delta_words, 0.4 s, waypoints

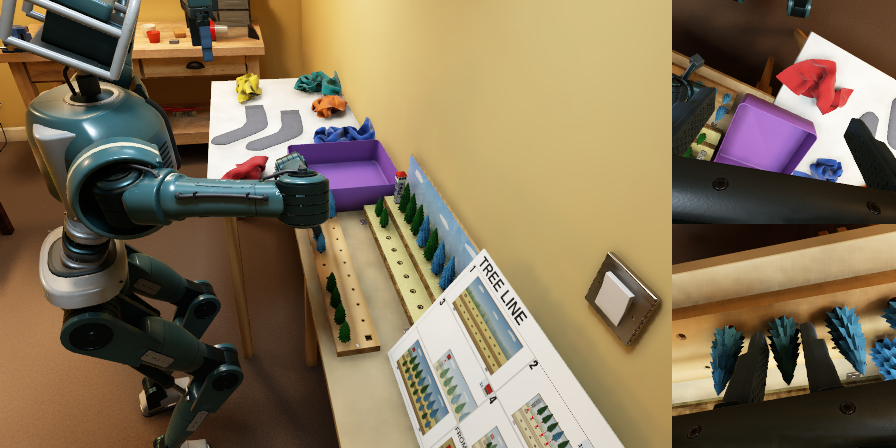R -24 729 921, 30 95 7, -25 0 97, 28. L -292 312 1053, 0 100 0, -43 0 90, 110. Base. Camera 758, 2 61 80, 100 -3 0

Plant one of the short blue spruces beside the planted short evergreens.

R down 1 tipaway 1 close 8 L right 0 B500500500
